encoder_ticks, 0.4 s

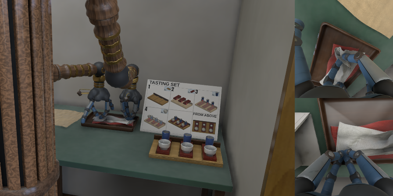R joints 4 30 -10 58 5 -88 -40, 754 -226 29, 0 0 -100, 71 70 0, 0, tips 0 -8 179, 11 0 180, 0 7 181, -11 0 180. L joints -17 31 -16 58 8 -88 -77, 690 -55 34, 0 0 -100, 31 95 0, 0, tips 0 5 175, 139 0 161, 0 -14 174, -139 0 161. Torso joints 561. Base. Camera -776 -558 617, 95 14 -28, 17 -98 6
2098,2389,1931,2713,2107,1050,1590,0,0,-8,179,11,0,180,0,7,181,-11,0,180,1854,2398,1864,2713,2142,1049,1170,0,0,5,175,139,0,161,0,-14,174,-139,0,161,561,0,0,2048

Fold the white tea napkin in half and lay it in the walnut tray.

2098,2389,1931,2712,2107,1050,1590,0,0,22,158,-32,0,146,0,-36,147,32,0,146,1853,2397,1863,2710,2143,1052,1171,0,0,-10,164,139,0,161,0,-2,167,-139,0,161,561,0,0,2048
